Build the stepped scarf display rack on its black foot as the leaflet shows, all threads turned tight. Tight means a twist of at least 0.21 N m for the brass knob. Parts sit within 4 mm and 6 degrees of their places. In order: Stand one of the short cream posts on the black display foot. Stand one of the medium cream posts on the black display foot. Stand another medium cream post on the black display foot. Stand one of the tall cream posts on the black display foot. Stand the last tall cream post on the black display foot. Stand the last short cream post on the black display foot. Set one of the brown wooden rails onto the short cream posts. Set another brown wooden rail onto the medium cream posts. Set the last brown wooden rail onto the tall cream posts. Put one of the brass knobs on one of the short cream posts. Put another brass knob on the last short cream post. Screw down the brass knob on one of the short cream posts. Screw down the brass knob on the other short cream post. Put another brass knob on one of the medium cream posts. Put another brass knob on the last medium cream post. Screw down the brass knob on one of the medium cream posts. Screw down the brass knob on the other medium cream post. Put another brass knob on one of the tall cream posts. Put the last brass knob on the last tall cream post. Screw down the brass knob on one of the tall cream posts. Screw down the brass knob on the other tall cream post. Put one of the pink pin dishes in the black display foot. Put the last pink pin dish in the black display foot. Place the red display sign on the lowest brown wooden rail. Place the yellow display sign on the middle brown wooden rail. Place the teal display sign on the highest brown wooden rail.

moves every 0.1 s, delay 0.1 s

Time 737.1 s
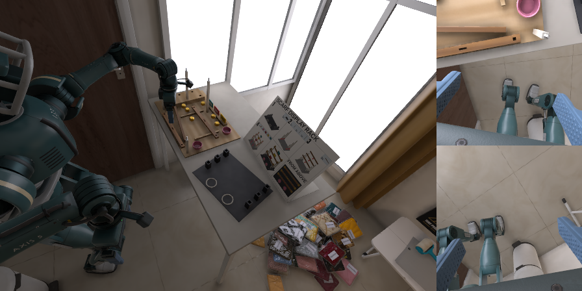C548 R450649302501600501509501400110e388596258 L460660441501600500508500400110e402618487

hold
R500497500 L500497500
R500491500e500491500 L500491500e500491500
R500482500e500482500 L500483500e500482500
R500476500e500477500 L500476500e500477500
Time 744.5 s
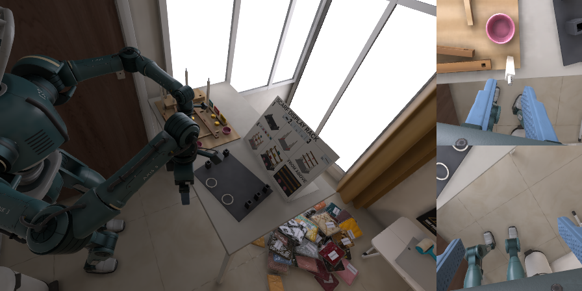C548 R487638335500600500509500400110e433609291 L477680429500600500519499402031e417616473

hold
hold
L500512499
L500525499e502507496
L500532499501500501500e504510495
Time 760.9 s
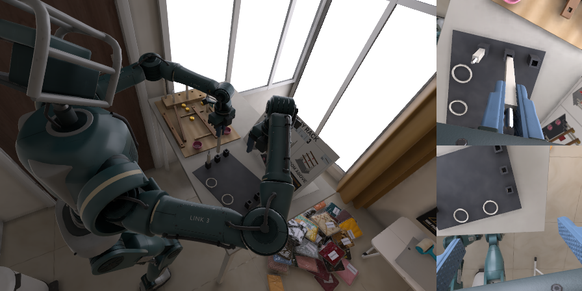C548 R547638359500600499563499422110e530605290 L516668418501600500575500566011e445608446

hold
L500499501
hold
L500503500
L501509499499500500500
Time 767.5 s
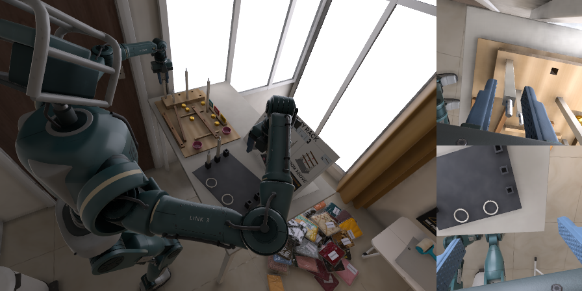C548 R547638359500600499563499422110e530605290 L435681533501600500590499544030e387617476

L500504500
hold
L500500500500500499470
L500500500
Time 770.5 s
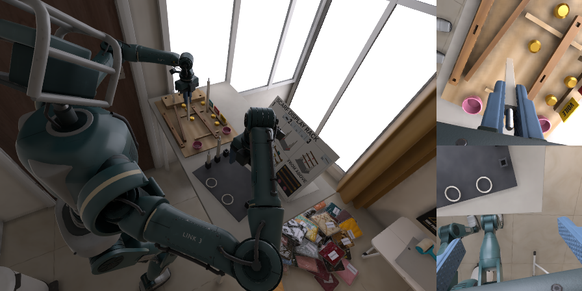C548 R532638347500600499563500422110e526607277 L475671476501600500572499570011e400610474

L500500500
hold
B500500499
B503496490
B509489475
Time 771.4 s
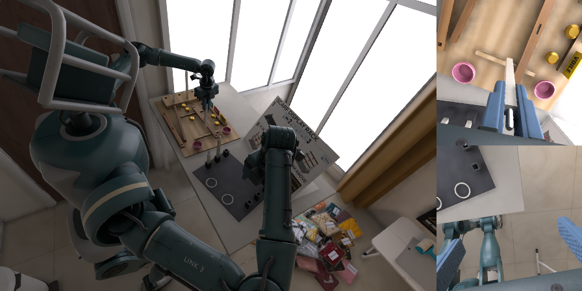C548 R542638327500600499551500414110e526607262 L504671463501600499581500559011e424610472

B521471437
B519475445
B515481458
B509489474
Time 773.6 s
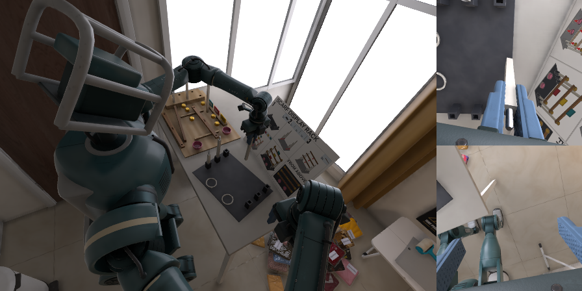C548 R551638295500600499532500405110e522607231 L550670408500600500585500552011e486609447

L513497449500494499500
L514497449500493499500
L514498449500493500500
L513498451500494500500
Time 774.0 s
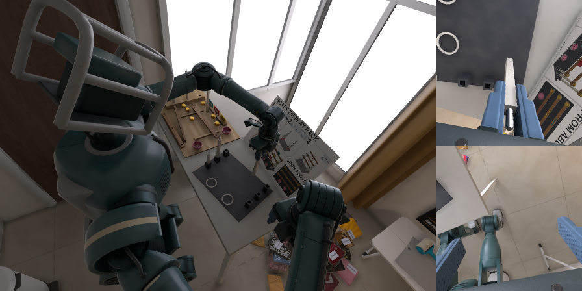C548 R551638295500600499532500405110e522607231 L556669386500600499580500560011e497608432

L510498461500495499500
L507499473499497499500
L504500487
L501500496500499500500
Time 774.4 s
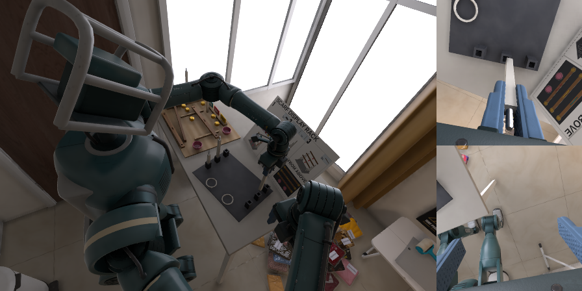C548 R551638295500600500532500405110e522607231 L561668369500600499575500566011e503609418

hold
L500499500500500500500
L500501500
L500506500
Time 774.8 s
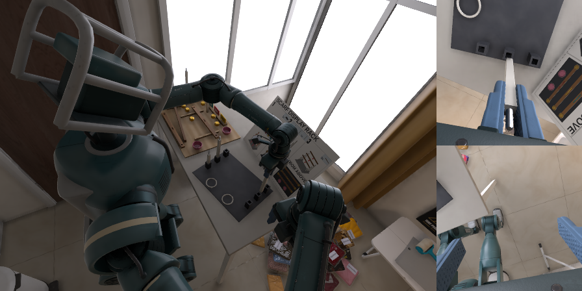C548 R551638295500600500532500405110e522607231 L561668367500600499575501566011e504609417

L499512500
L498513500
L498510501
L499506501
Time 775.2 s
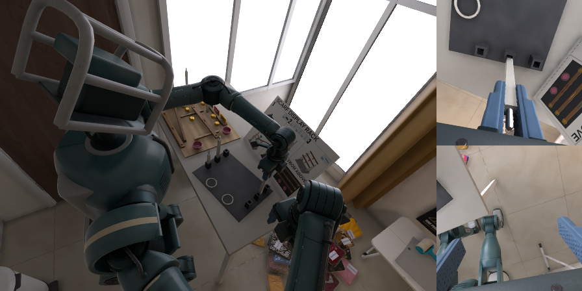C548 R551638295500600500532500405110e522607231 L560673367500600499575501566011e504611417

L499505501
L499505501501500501500
L500507500
L500513500
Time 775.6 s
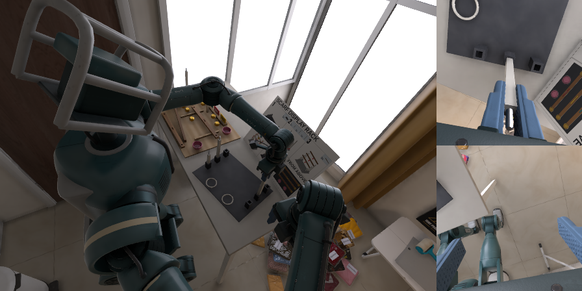C548 R551638295500600500532500405110e522607231 L560675368500600499575501566011e504612418

L500520500
L500521500
L500518500
L500510500
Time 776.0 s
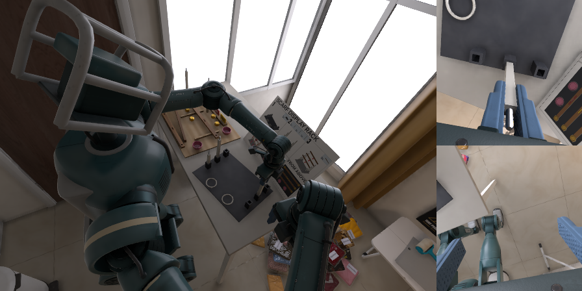C548 R551638295500600500532500405110e522607231 L560683368500600499575501567011e504616417

hold
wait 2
L500501501
L500500501500500500519
hold
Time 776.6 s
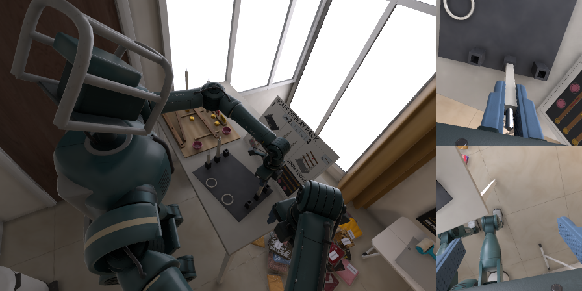C548 R551638295500600500532500405110e522607231 L560684368500600499575501566011e505617417

hold
hold
L500498499
L500486499
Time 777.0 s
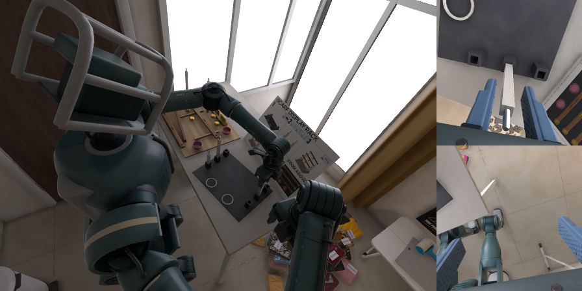C548 R551638295500600500532500405110e522607231 L560684368500600499575501567030e504617417

L500472500
L500463500
L500463500
L499476501
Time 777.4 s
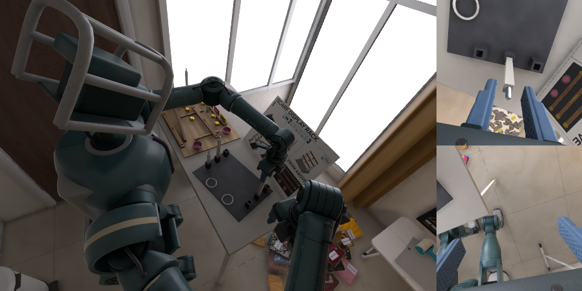C548 R551638295500600500532500405110e522607231 L560672368500600499575501566030e504612417

L498489505
L492493521500501500500
L486490537
L482491546499502500500e479491542
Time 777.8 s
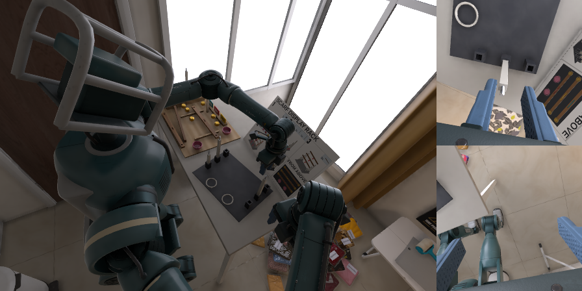C548 R551638295500600500532500405110e522607231 L558666374500600500575500566030e502608421

L480493549e476493542
L480494549500502501500e473495540
L480494549
L479495550500502500500
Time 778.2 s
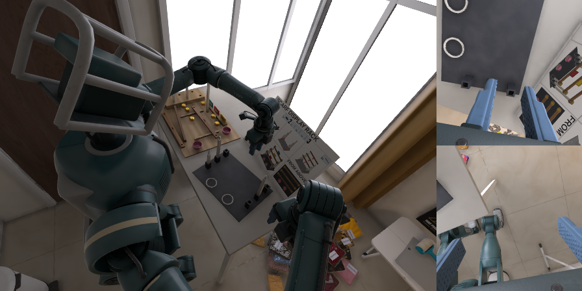C548 R551638295500600500532500405110e522607231 L549663395500600499577501564030e491605440

L480494550500502500500
L480494549500502501500
L480494549
L480494550500502500500
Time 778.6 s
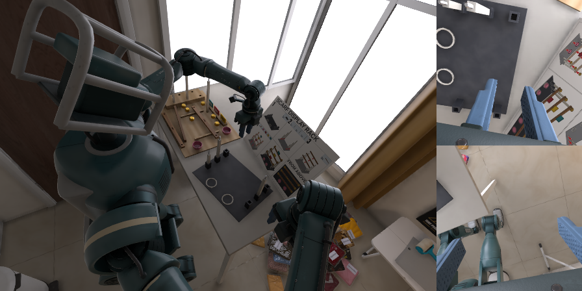C548 R551638295500600500532500405110e522607231 L540660416500600499579501562030e477605454

L480494549
L480494549501502500500e467499517
L481494549
L481494549500501501500
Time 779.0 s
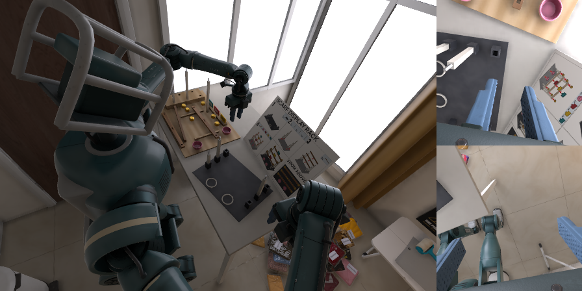C548 R551638295500600500532500405110e522608231 L531658438501600499581500559030e462605463

L480494550500502501500
L480494550500502500500
L480494549500502500500
L480494549
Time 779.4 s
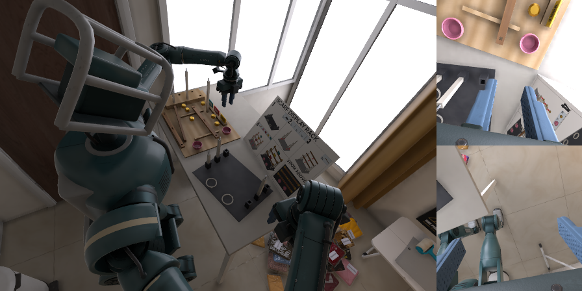C548 R551638295500600500532500405110e522608231 L522655459501600499582500557030e449607468

L481494549501501500500e482501504
L480494550501502500500e484500503
L480494550e487500502
L480495550500502500500e490499501
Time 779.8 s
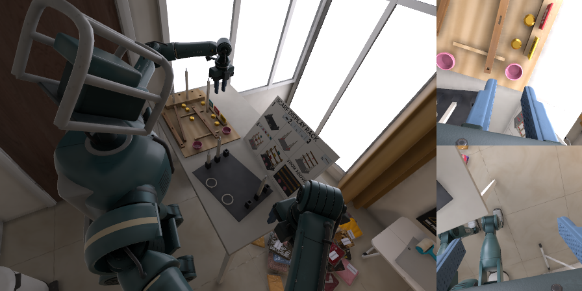C548 R551638295500600500532500405110e522607231 L514652481501600499584500555030e441608470

L480494550e495500501
L480494549501502500500e500500501
L481496547
L485499539501501500500
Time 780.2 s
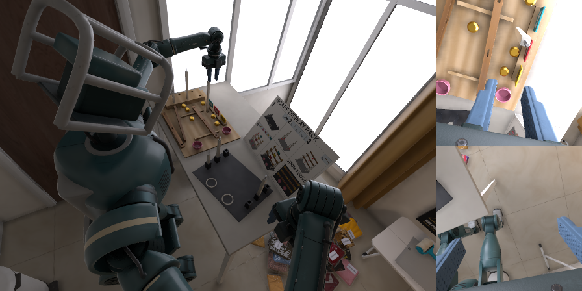C548 R551638295500600500532500405110e522607231 L505650502501600499585500553030e438608470

L489503528
L495503515501501500500
hold
hold
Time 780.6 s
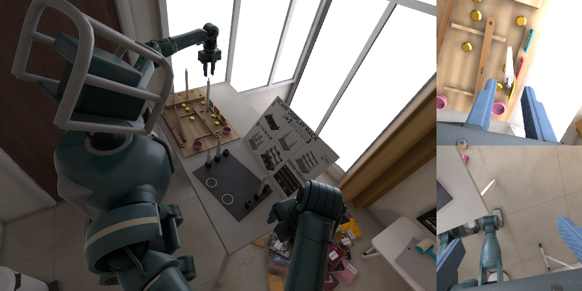C548 R551638295500600500532500405110e522607231 L501651513501600499586500552030e440608470

hold
L500512499
L499524499500501500500
L499530499
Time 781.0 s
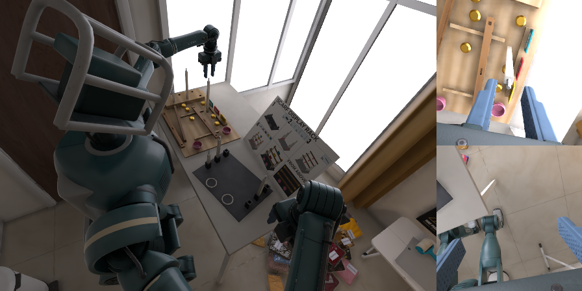C548 R551638295500600500532500405110e522607231 L501654512501600500586500552030e439609470

L500530499
L500526499
L500522500
L500513500
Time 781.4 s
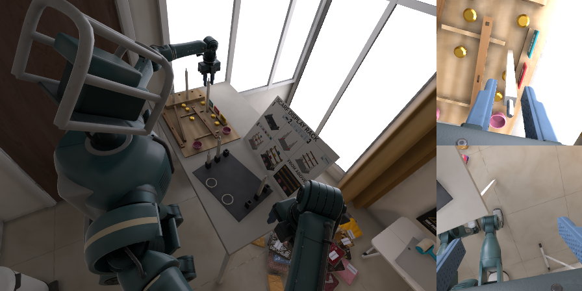C548 R551638295500600500532500405110e522607231 L501666512501600499586500551030e438613471

hold
hold
L500499500500500500470
hold
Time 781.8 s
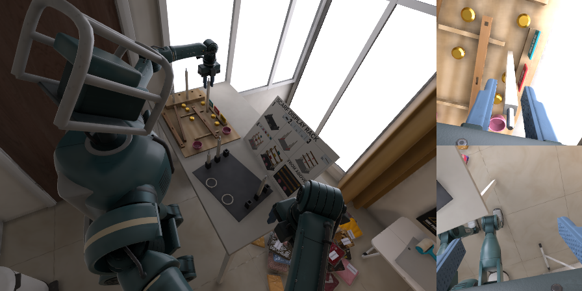C548 R551638295500600500532500405110e522607231 L501668512501600499586499551030e437614471

hold
hold
hold
hold
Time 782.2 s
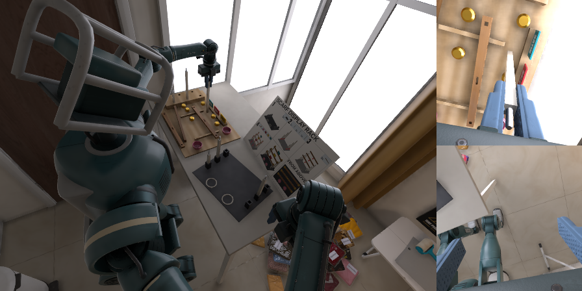C548 R551638295500600500532500405110e522607231 L501668512501600499586500551011e437614471

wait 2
L501486496
L504474489500499500500
L509474473500498500500
L513483458500497501500
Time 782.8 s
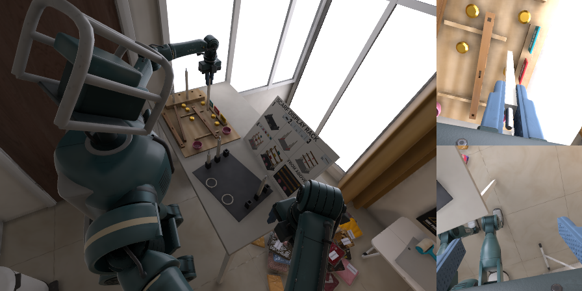C548 R551638295500600500532500405110e522607231 L502661508501600500586499552011e437613471

L515490451500497501500e495494499
L516494449499497500500
L516496448499496500500
L515496449499496500500
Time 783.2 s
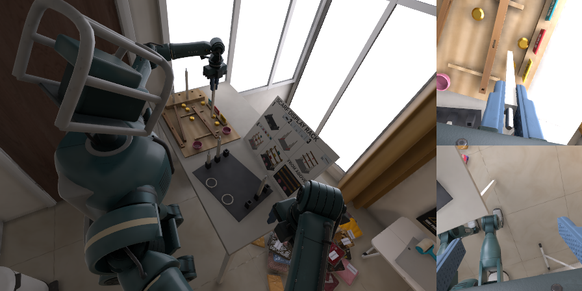C548 R551638295500600500532500405110e522608231 L508657487500600500583500556011e435611471

L516497448499497500500
L516497448499497500500
L516497448500497500500
L515496449500497500500e519492496
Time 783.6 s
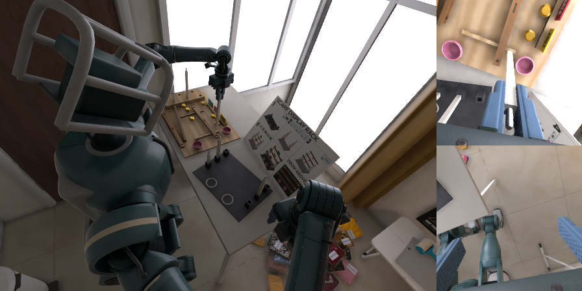C548 R551638295500600500532500405110e522608231 L515656465500600500580500560011e440609470

L515496449500496500500e523490494
L516496449499496500500e527490492
L516497450499497500500
L515497453500497500500
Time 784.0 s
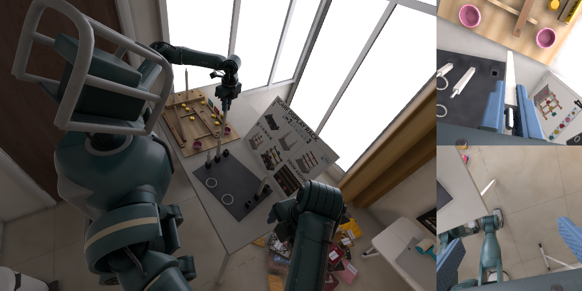C548 R551638295500600499532500405110e522608231 L522654443500600499577500564011e450606468

L511498462500498500500
L508498473500498500500
L504499487
hold
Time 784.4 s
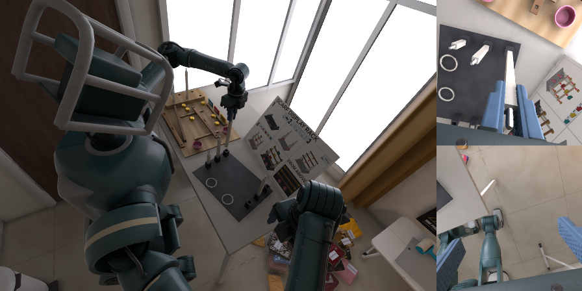C548 R551638295500600500532500405110e522607231 L527654428500600500574500567011e460603464

hold
hold
L500499500
L501503500
L501508500499500499500
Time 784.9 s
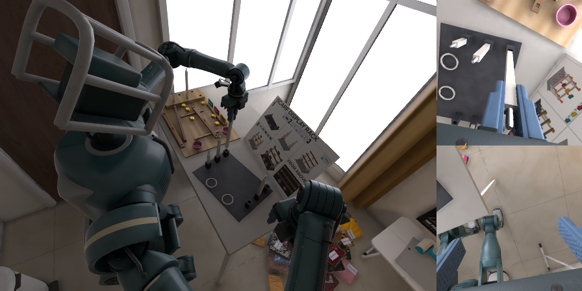C548 R551638295500600500532500405110e522607231 L527654428500600500574501567011e461603463

L501512500
L500511500500501499500
L499508500
L499505501500500500500
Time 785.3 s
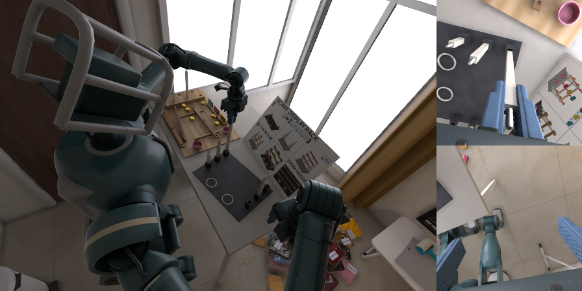C548 R551638295500600500532500405110e522607231 L527658428501600499575500566011e461605464

L500505501
L500505500
L500509500
L500517500
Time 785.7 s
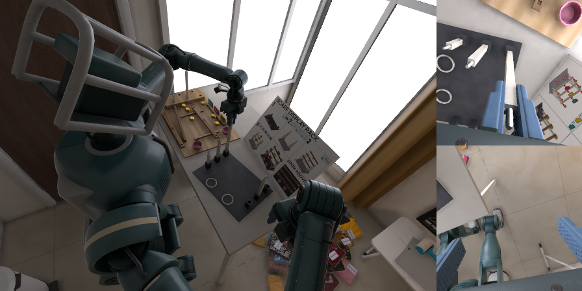C548 R551638295500600500532500405110e522607231 L527660428501600499575500566011e460606464

L500521500e500506501
L500520500e501504500
L500514499
L500506499
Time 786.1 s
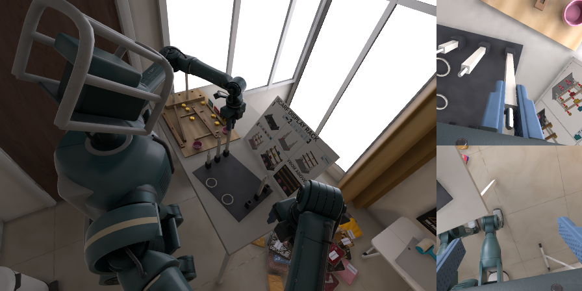C548 R551638295500600500532500405110e522608231 L527668428501600499575500566011e461609464

hold
hold
L500501500
L500500500500500500519
hold
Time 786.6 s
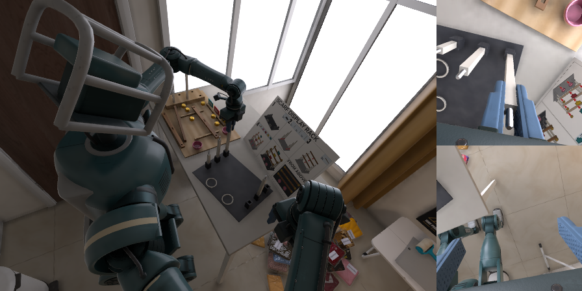C548 R551638295500600500532500405110e522608231 L527669428501600499575500566011e461609464

hold
hold
hold
hold
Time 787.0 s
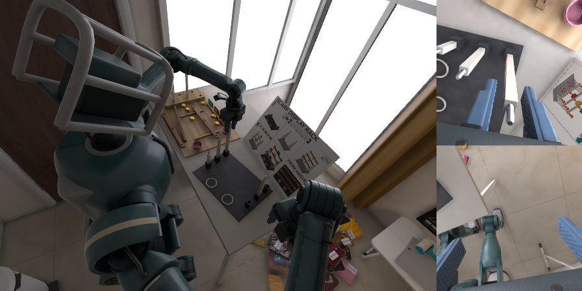C548 R551638295500600500532500405110e522608231 L527669428501600499575500566030e461609464

L500498500
L500486500
L500472500
L500464500
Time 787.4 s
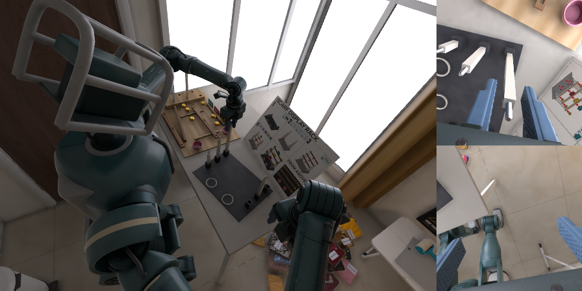C548 R551638295500600500532500405110e522608231 L527665428501600499575500566030e461608464

L500465501
L500477502
L498489505
L490494519500501500500
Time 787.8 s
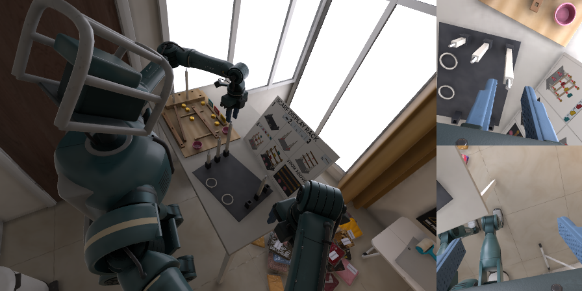C548 R551638295500600500532500405110e522608231 L527653429501600499575500566030e460604464

L481495535500502500500
L475497544500503500500
L474499547500503500500e462506511
L474500547500503500500e465505508
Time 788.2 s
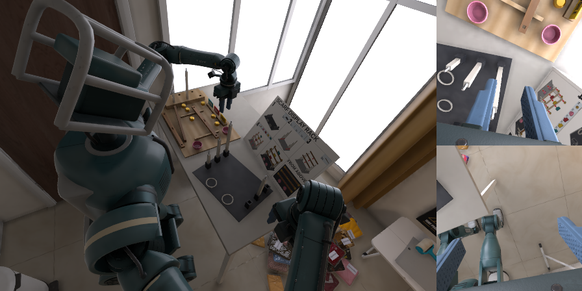C548 R551638295500600500532500405110e522608231 L518651444501600499577500564030e449606468

L474500547500503500500
L474500547500503500500
L475499547500503501500
L475500547500503501500
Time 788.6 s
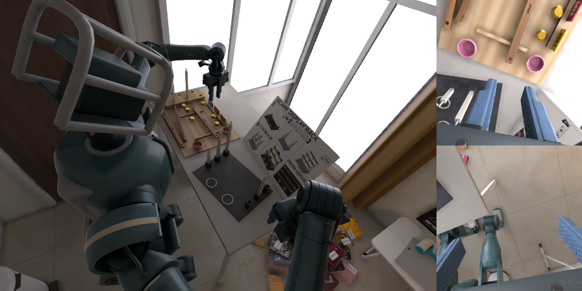C548 R551638295500600500532500405110e522607231 L507651464501600499580500560030e434609471

L474500547501503500500
L474500547501503500500
L474500547501503500500
L475500547500503500500
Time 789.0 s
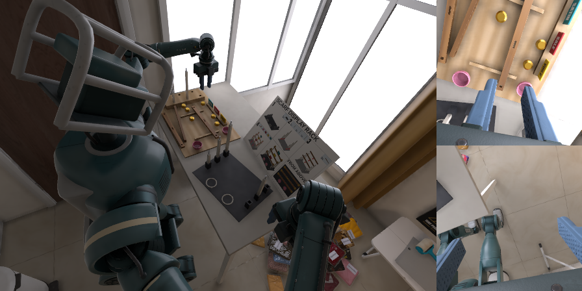C548 R551638295500600500532500405110e522608231 L496651485501600499582500557030e424613471

L475500547500503501500
L475500547501503501500
L475500546501503500500
L474499547501502500500
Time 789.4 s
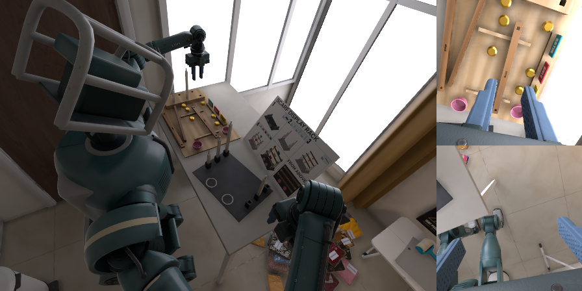C548 R551638295500600500532500405110e522607231 L484651505501600499585500553030e420614471

L475499547501502500500e507494500
L475500547501503500500
L476499545501503500500
L481499536501502501500
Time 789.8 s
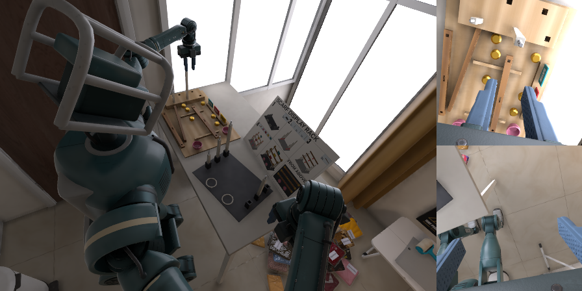C548 R551638295500600500532500405110e522607231 L473651525501600499587500550030e423612471

L488499525501502501500
L495499513
hold
L501500501501500500500
